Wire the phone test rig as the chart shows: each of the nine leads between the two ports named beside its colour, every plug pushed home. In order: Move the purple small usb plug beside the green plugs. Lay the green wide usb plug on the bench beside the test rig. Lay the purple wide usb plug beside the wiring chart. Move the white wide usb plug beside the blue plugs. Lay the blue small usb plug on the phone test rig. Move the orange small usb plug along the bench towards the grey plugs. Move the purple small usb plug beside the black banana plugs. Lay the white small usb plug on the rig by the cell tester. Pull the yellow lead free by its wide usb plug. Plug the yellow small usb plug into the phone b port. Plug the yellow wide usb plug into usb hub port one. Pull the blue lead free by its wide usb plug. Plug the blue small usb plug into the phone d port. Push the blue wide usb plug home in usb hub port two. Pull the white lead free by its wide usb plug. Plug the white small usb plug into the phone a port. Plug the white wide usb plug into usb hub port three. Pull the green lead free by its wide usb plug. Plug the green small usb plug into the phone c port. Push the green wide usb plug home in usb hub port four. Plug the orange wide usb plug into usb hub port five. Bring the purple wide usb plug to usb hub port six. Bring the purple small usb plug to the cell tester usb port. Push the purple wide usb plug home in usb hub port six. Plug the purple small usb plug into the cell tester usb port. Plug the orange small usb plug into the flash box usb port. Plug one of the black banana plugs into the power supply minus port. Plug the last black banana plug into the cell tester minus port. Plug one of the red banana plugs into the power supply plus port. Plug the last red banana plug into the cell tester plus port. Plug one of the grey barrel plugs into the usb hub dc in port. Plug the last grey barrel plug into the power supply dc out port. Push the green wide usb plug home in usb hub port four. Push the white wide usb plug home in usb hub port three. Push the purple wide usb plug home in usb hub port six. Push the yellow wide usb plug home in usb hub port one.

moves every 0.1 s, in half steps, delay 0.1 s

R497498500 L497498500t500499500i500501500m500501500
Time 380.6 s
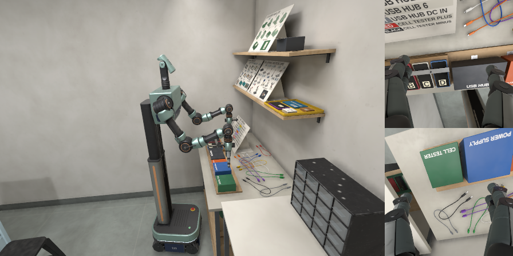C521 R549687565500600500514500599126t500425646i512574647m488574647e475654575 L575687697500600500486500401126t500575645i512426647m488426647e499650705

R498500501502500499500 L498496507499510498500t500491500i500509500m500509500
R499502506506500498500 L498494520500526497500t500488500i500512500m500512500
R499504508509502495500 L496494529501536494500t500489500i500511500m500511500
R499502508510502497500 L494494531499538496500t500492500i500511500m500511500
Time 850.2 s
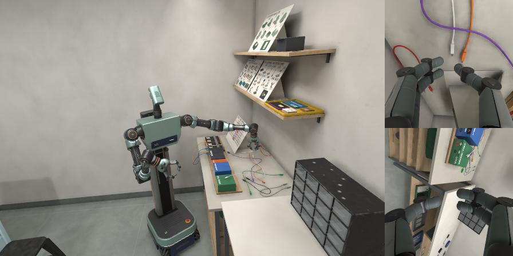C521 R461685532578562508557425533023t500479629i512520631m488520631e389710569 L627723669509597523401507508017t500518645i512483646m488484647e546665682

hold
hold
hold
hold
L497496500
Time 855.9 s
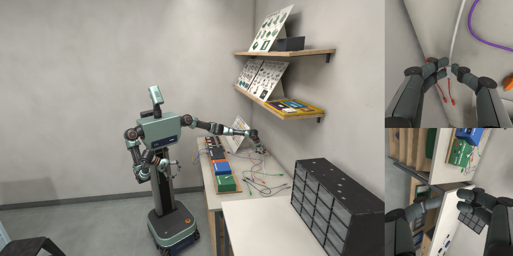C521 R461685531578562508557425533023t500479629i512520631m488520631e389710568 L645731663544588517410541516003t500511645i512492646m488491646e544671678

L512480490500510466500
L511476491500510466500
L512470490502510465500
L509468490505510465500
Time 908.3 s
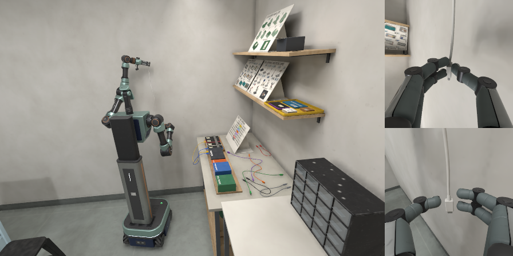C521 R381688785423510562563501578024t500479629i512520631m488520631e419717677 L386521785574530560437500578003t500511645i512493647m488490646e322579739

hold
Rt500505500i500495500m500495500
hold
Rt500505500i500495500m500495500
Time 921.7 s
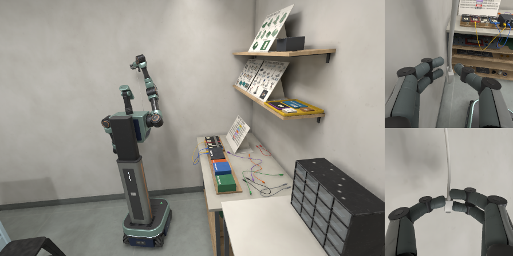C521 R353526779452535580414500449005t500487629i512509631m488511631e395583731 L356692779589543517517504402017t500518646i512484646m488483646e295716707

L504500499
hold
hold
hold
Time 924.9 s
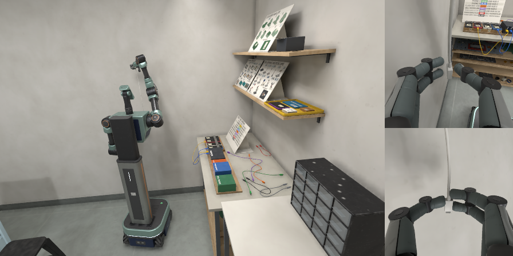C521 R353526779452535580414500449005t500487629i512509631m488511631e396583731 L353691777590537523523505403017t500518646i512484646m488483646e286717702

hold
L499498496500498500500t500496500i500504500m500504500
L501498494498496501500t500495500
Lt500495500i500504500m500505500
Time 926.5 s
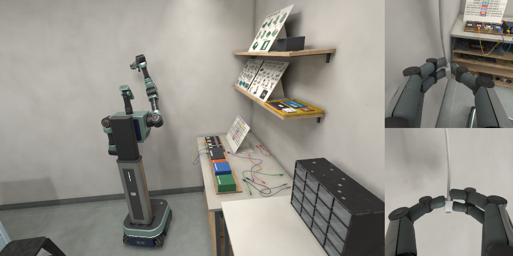C521 R353526779452535580414500449005t500487629i512509631m488511631e396583731 L353691777589537524525504403001t500509645i512491646m488490647e286717701

hold
hold
hold
hold
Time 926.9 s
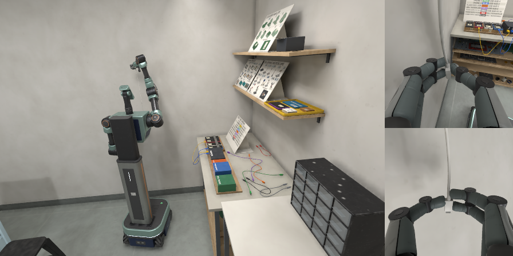C521 R353526779452535580414500449005t500487629i512509631m488511631e396583731 L353691777589538524525504403001t500508645i512491646m488490647e286717701

Li500514494
Lt500489494i500509496m500510495
Lt500501498i500499499m500500498
Lt500509500i500493500m500494499
Lt500509500i500492500m500493500
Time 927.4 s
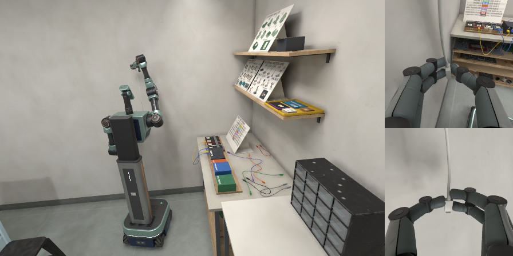C521 R353526779452535580414500449005t500487629i512509631m488511631e396583731 L353691777589538524525504403003t500510645i512491646m488489646e286717701

Lt500508501i500492501m500493501
Lt500503501i500497501m500497501
Li500499500
hold
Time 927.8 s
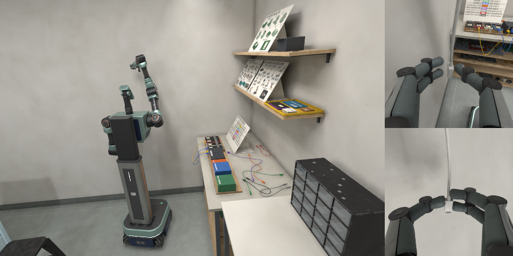C521 R353526779452535581414500449005t500487629i512509631m488511631e396583731 L353691777589537524525504403019t500519645i512482647m488482647e286717701

Lm500501500
hold
hold
hold
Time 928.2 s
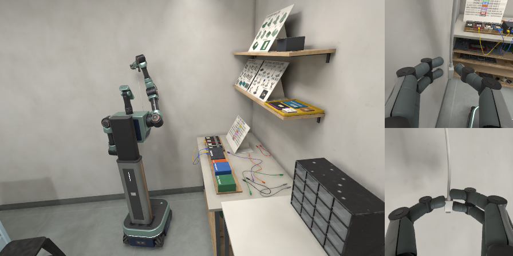C521 R353526779452535580414500449005t500487629i512509631m488511631e395583731 L353691777589537524525504403019t500519646i512483646m488483647e286717701

hold
hold
hold
hold
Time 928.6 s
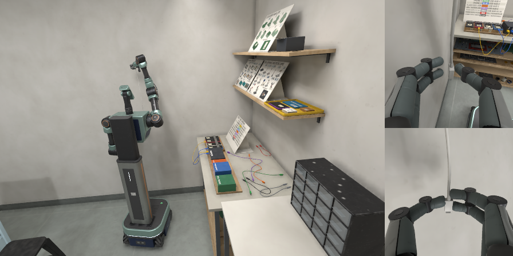C521 R353526779452535580414500449005t500487629i512509631m488511631e395583731 L353691777589537524525504403018t500519646i512483646m488483647e286717701

hold
hold
hold
hold
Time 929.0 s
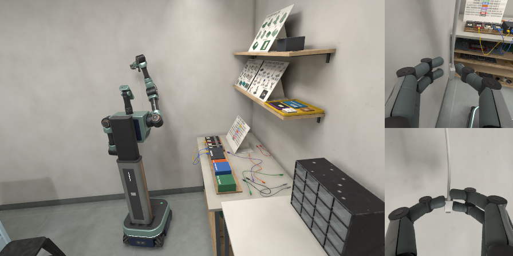C521 R353526779452535580414500449005t500487629i512509631m488511631e395583731 L353691777589537524525504403018t500519646i512483646m488483647e286717701

hold
hold
hold
hold
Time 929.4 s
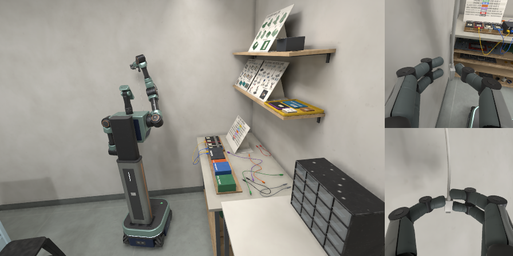C521 R353526779452535580414500449005t500487629i512509631m488511631e396583731 L353691777589538524525504403018t500519646i512483646m488483647e286717701

hold
hold
hold
L499500493503492497500
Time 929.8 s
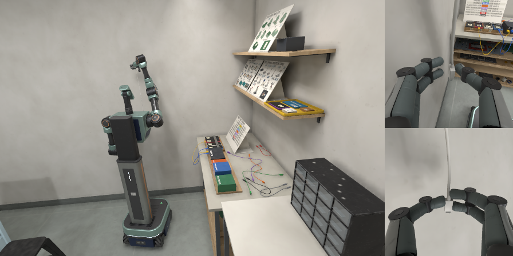C521 R353526779452535581414500449005t500487629i512509631m488511631e396583731 L353691777589538524525504403018t500519646i512483646m488483647e286717701

L500500487504482492500
L498500486505476491500
L498498486505478491500
L501498492503486495500
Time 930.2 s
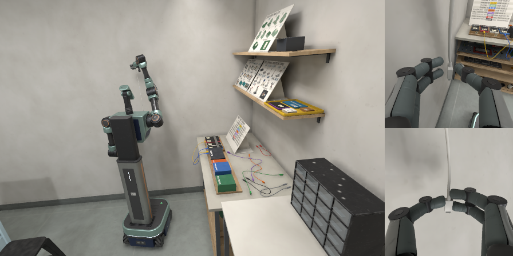C521 R353526779452535580414500449005t500487629i512509631m488511631e396583731 L352691775588533535535505406018t500519646i512483646m488483647e289718691

hold
hold
hold
hold
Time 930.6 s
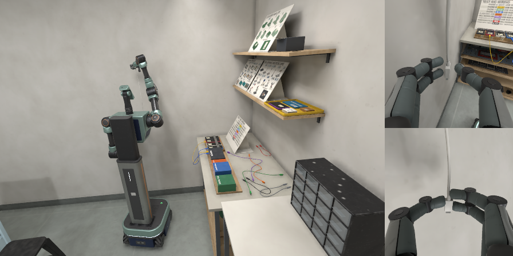C521 R353526779452535581414500449005t500487629i512509631m488511631e396583731 L352691775586530540541505409018t500519646i512483646m488483647e292718686

L499498496
hold
hold
hold
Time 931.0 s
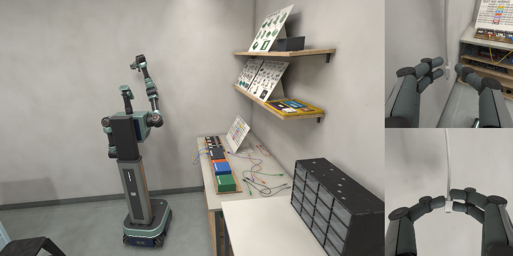C521 R353526778452535581414500449005t500487629i512509631m488511631e396583731 L352691774586530540541505409018t500519646i512483646m488483647e292718686

hold
hold
hold
hold
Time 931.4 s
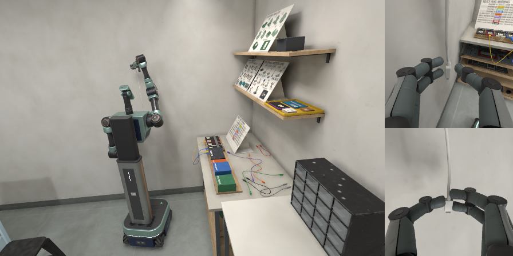C521 R353526779452535580414500449005t500487629i512509631m488511631e396583731 L352691775586530540541505409018t500519646i512483646m488483647e292718686

L500498500497500500500t500494500i500505500m500506500
L498498501496500498500
Lt500494500i500505500m500506500
Lt500494500i500505500m500506500
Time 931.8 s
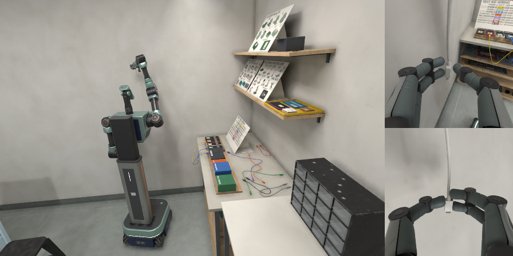C521 R353526779452535581414500449005t500487629i512509631m488511631e396583731 L352691775586531540541503409011t500514646i512486647m488487647e291718687

Lt500494500i500505500m500506500
Lt500499499i500502500m500501499
Lt500494498i500504499m500505498
Lt500491496i500506498m500508497
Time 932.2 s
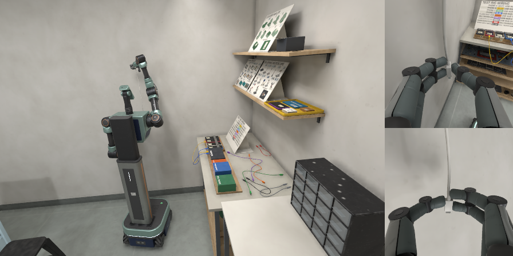C521 R353526779452535580414500449005t500487629i512509631m488511631e396583731 L352691775587531540541503409005t500512647i512489647m488490648e290718687

hold
hold
Lt500487494i500509496m500511495
Lt500480491i500514494m500516493
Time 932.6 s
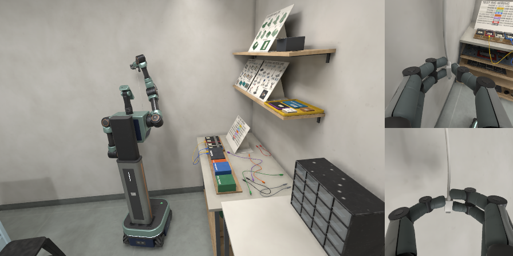C521 R353526779452535580414500449005t500487629i512509631m488511631e396583731 L352691775587531540541503409004t500511646i512489647m488490647e290718687

Lt500479489i500516493m500517492
Lt500479489
hold
hold
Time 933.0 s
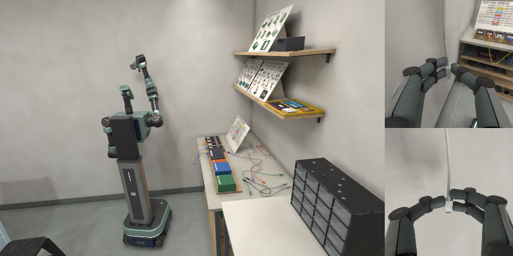C521 R353526779452535580414500449005t500487629i512509631m488511631e396583731 L352691775587531540541503409002t500510646i512490647m488491647e290718687

hold
hold
hold
hold
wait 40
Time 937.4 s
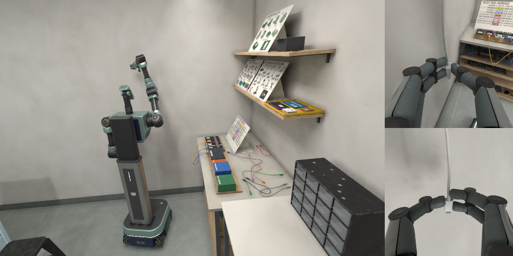C521 R353526779452535580414500449005t500487629i512509631m488511631e396583731 L352691775587531540541503409002t500510646i512490647m488491647e290718687

hold
hold
hold
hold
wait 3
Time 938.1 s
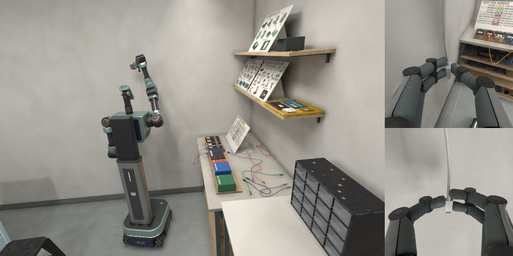C521 R353526779452535580414500449005t500487629i512509631m488511631e396583731 L352691775587531540541503409002t500510646i512490647m488491647e290718687

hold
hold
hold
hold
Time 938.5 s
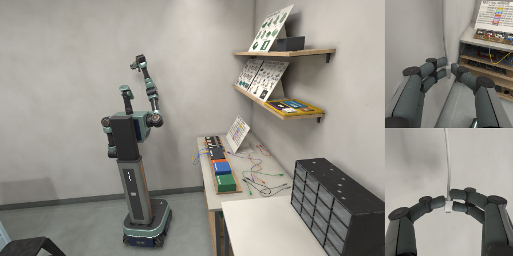C521 R353526779452535580414500449005t500487629i512509631m488511631e396583731 L352691775587531540541503409002t500510646i512490647m488491647e290718687

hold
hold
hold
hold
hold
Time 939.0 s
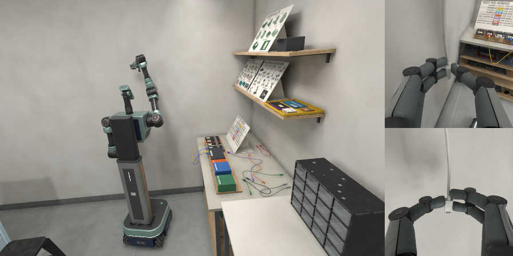C521 R353526779452535580414500449005t500487629i512509631m488511631e396583731 L352691775587531540541503409002t500510646i512490647m488491647e290718687

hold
R531522516492492509500 L502500499507504502500
R562548537484484518500 L501500502515508506500
R585566549481482524500 L504502505518510506500
R590568545482484523500 L505502503519510505500
